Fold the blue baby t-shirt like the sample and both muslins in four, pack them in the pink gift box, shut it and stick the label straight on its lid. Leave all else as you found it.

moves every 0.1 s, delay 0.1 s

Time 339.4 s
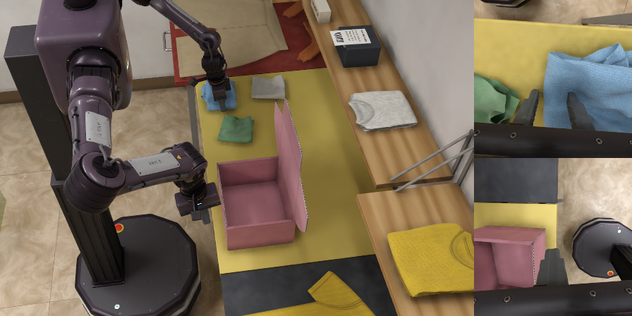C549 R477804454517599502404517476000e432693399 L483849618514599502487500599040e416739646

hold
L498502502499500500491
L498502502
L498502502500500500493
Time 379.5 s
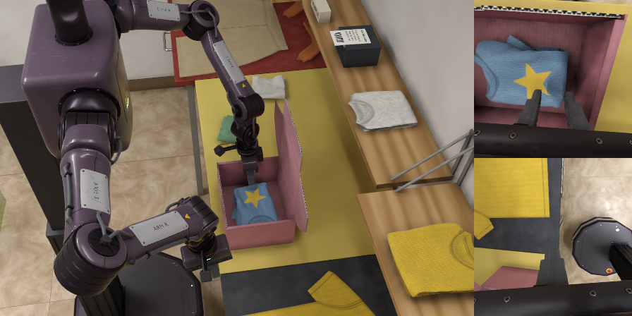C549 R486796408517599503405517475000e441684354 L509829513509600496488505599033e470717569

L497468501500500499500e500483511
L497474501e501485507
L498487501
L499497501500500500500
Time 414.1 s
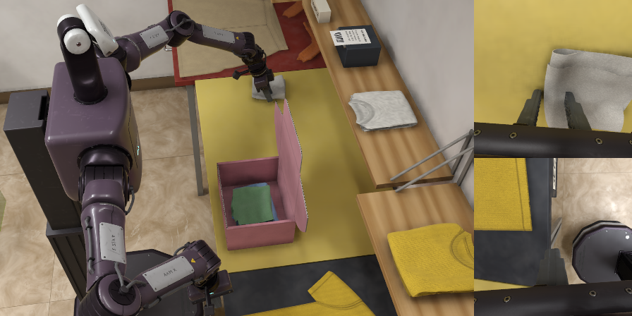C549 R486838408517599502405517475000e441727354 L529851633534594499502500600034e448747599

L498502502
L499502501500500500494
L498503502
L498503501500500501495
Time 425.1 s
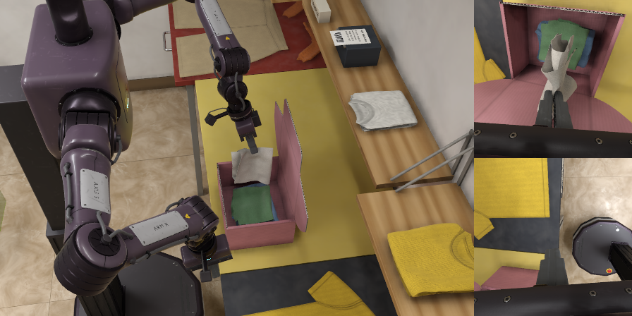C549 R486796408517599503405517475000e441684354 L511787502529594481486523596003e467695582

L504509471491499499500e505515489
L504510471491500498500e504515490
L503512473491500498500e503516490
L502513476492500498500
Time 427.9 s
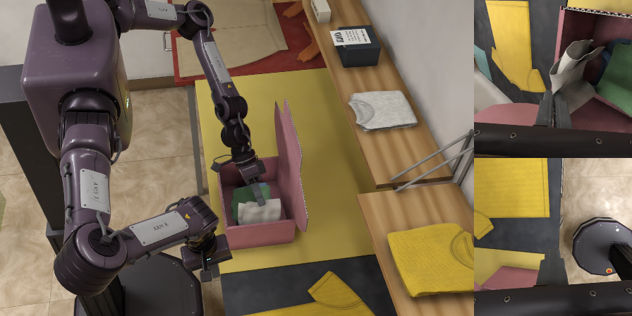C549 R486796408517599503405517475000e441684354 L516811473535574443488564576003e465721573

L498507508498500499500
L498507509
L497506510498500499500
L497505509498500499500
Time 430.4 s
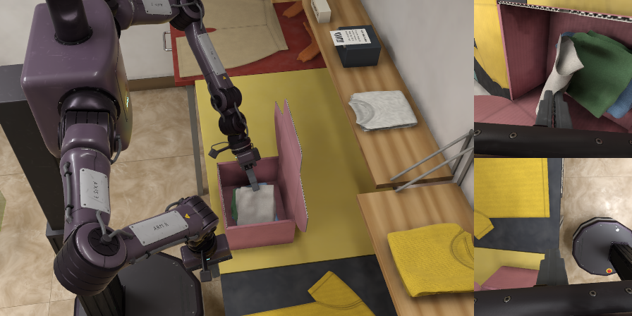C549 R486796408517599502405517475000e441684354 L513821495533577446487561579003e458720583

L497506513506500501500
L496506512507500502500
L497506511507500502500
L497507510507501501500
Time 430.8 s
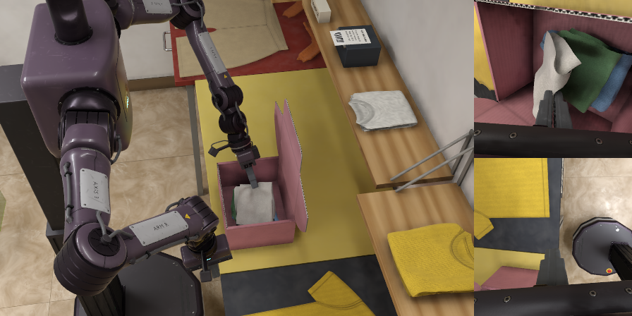C549 R486796408517599502405517475000e441684354 L512824500531583453486553584003e459719584

L497507510507501501500
L497506509507500502500
L497506508506500502500e508497492
L497507508506500502500
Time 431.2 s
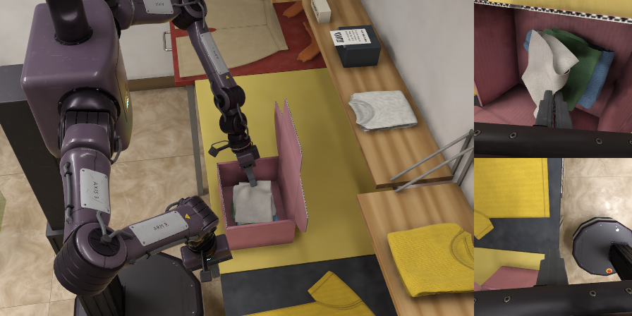C549 R486796408517599503405517475000e441684354 L511827504529588462485543589003e460719582

L497507508507500502500
L498506507507500502500
L498506506506501502500
L498503504504501501500
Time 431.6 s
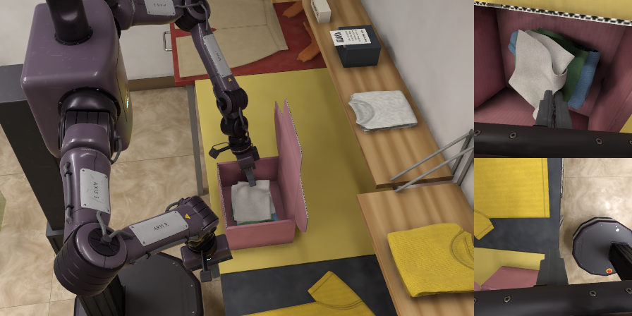C549 R486796408517599502405517475000e441684354 L510831507526592471484534593003e463718579

hold
hold
hold
hold
L499501502501500500514
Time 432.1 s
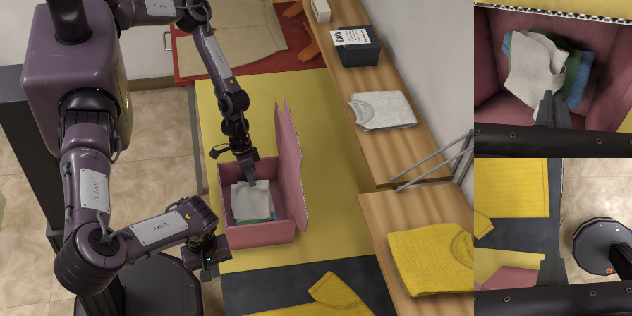C549 R486796408517599503405517475000e441684354 L510832508525593474485531594003e464718577

L498502504502500500518
L498502505503500500500
L498501505503500500528
L498500506503500500500
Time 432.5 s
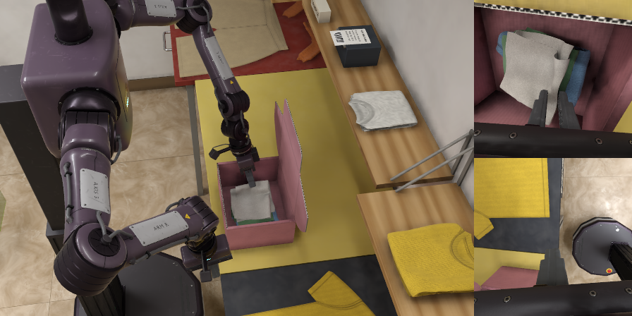C549 R486796408517599503405517475000e441684354 L510833509525594477485527595022e464718577

L498499507503500500500
L498497507502500500500
L498496507502500500500
L498493507502500500500
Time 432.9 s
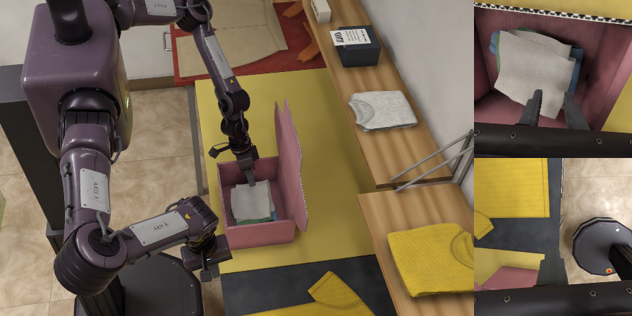C549 R486796408517599503405517475000e441684354 L509832512524595480485524596031e465718577

L498491507503500500500
L498489507503500500500
L497487506503501500503e504490501
L497485505503501499500
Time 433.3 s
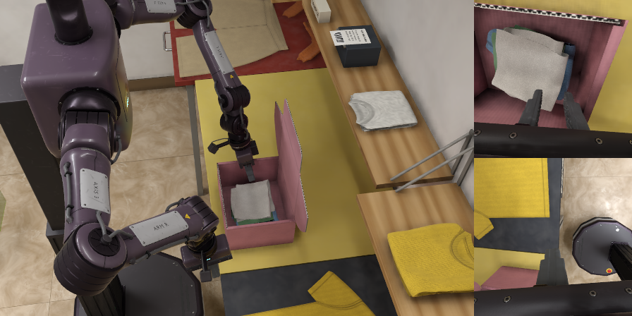C549 R486796408517599502405517475000e441684354 L509828515524596484485520597031e464715579

L497483504504501499500
L496481504504501500500
L496478504504501500500
L496476504504501499500
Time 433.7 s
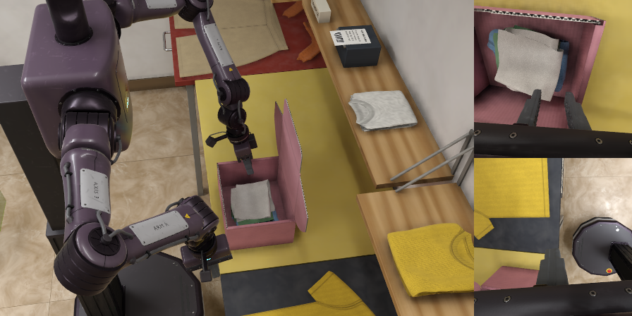C549 R486796408517599503405517475000e441684354 L508820516525596489487514598034e465710580

L495474503503501499500e502485502
L495472503503501500500e503483501
L495473502504502500500e504483500
L496483501e502492499
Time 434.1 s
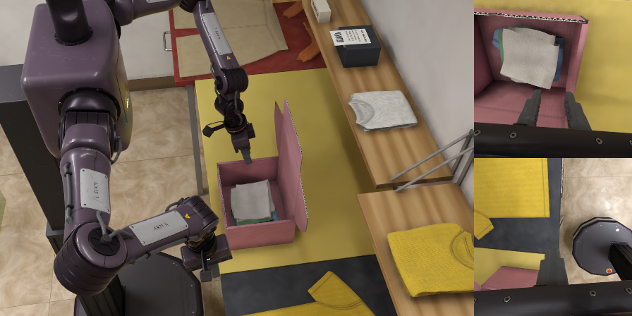C549 R486796408517599503405517475000e441684354 L506809517525597494489509599034e466704582

Le501498499
L499499501
hold
R499497501501500500514 L499498502500501500500
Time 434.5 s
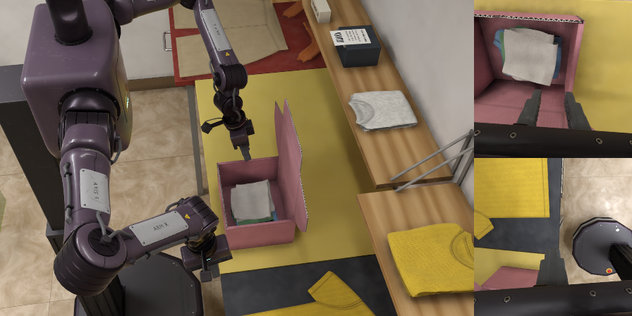C549 R486796408517599503405517475000e441684354 L506806517526597495489508599034e466701582

R502489503504500499507 L497491508500506499500
R505480505508500499508 L496483515501512498500
R507476508509500499500 L497480519501514498500
R509476511510500499500 L497481519502514498500
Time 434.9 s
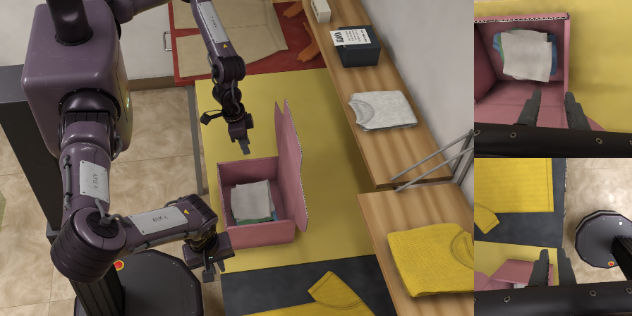C549 R488790409517598510405519477008e442675355 L505801521527596493502507600034e463698586

R510477512510500499506 L497482518502515498500
R512477512510500498507 L498482517502515499500
R513478513510500498500 L499482517501515499500e485484514
R513478514510500499504 L500483516501515498500
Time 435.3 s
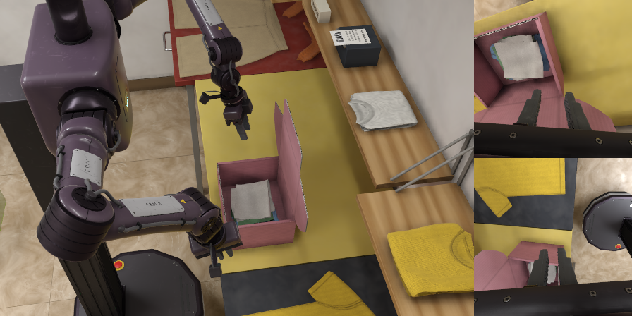C549 R493780415520595525405525480013e439665357 L505793529527596490524504597034e456692594

R514478515510500499500 L500484516501514498500
R515478516510500499503 L500484516502514498500
R515479517510500499500 L500485516502515498500
R516479518510500499500 L501486515501515499500
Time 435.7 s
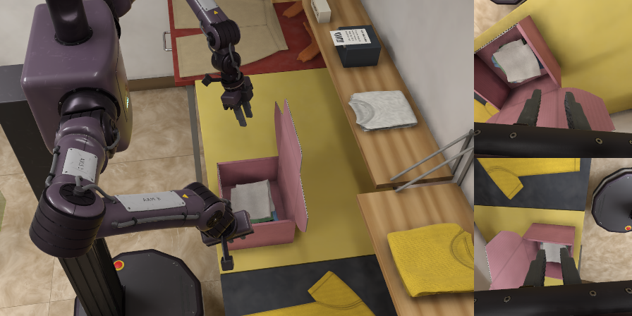C549 R500771421521590539406529484020e437663358 L505786536527595486545501589034e448686600

R518479520509500502500 L503485515499515498500
R520478521508499505505 L506485515497515497500
R519479522508499505500e516528495 L508487515497514498500
R518481520507499505500e521509502 L509488514497512498500
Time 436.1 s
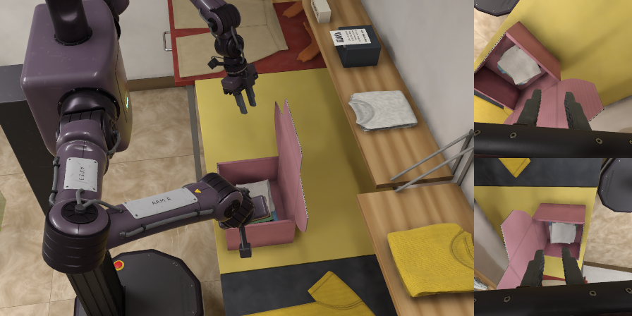C549 R509762430517585551404527487025e439671356 L507780543526594477564501577034e440684605

R518482521507499505500e527489510 L511488513497512498497
R521481526508499505500e533479517 L513488513496514498500
R524481530508498505505e536479521 L515489513496516497500
R524485530509498506500 L515493512496516497500
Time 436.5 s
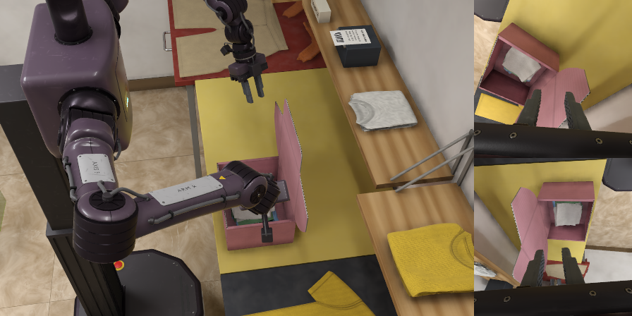C549 R518754440509580560403520489030e449669359 L513775548523592468579502562034e437683606

R523489528508498506500 L514495509496515498500
R521493525505499505500 L513497506497513498500
R520496524503499505500 L512499504498512498500e516495491
R519497523502499505500 L511500503498511499500
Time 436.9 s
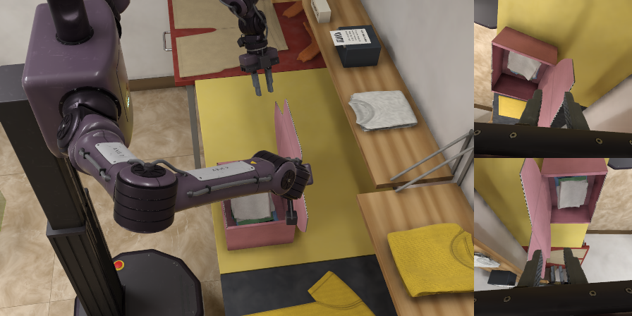C549 R529751452500574567401512488030e464664368 L520773552518589458590502543031e439682605

R518497522502499504500 L511500504498511499500
R517498522502498504500 L511501504498511498500
R517498521502498505500 L510501503498511498500
R517498520501499505500 L510502502499511499500
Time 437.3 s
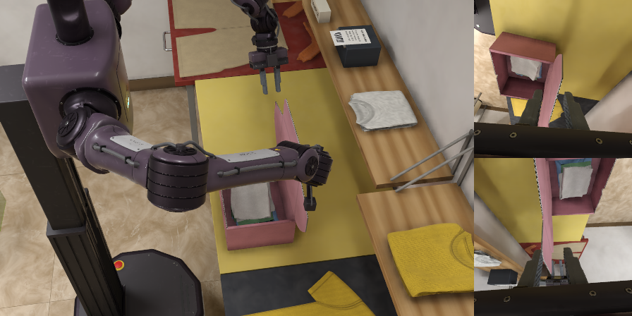C549 R537750462493572569401504485030e475664378 L525774554512587453596501526031e446681601

R514499517501499504500 L508503501499509499500
L504501500499505499500
R499499501
hold
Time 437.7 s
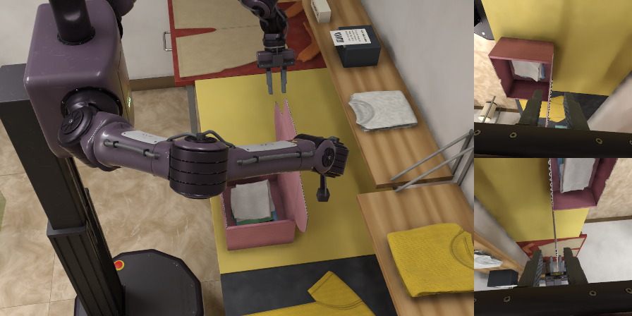C549 R543750468488571569401499484030e482666386 L529775554507586450599500515031e452681597

hold
hold
hold
R501501499 L500501500
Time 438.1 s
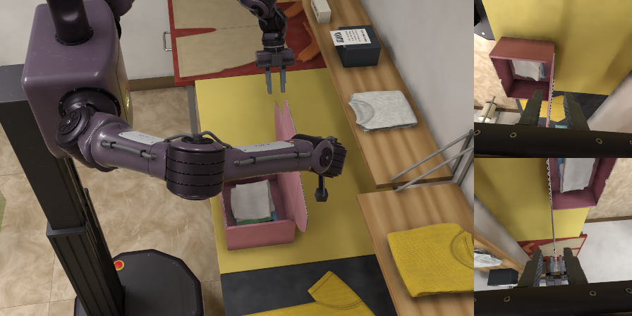C549 R542750468489571570401500484030e482666386 L528775554508587450599500516031e452681597

hold
L498500499
hold
L498499500
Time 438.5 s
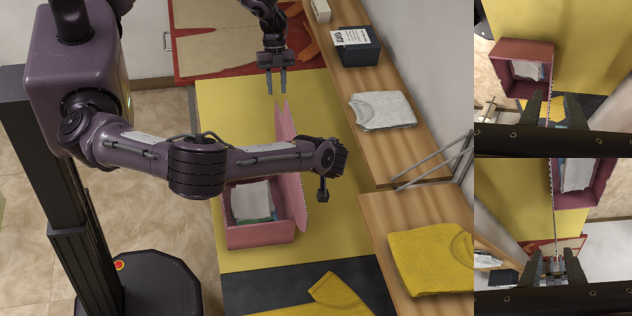C549 R543750468488571570401500484030e482666386 L529775554508587450599500516031e452681597

R499498499
R499494493501501499500
R498489485501501497500
R497487480501502497500
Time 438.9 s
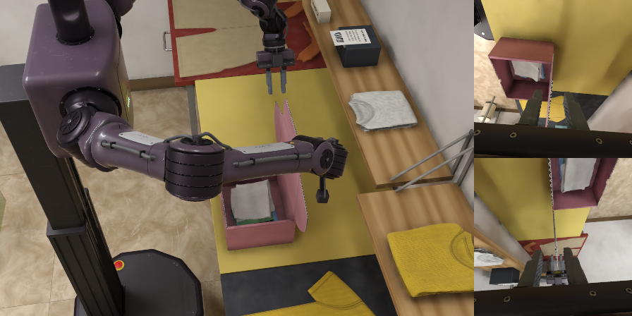C549 R543748466490571570401501485030e481666385 L529775554508587450599500516031e452681597

R495487478501502497500
R494490476501501497500
R495493475501501496500
R495496474501502496500
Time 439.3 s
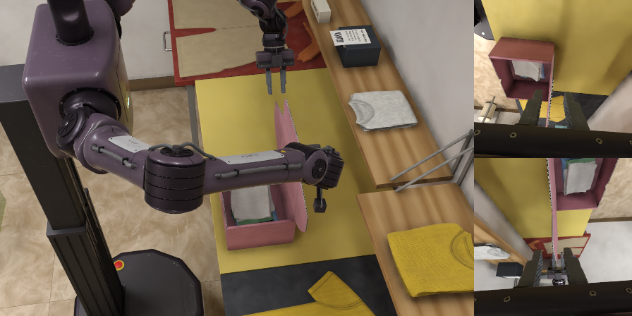C549 R541744456495570571401507487030e474664377 L529775554508587450599500516031e452681597

R494498473501502495500
R491500471501502494500
R489500468501502494500
R488500466501503494500
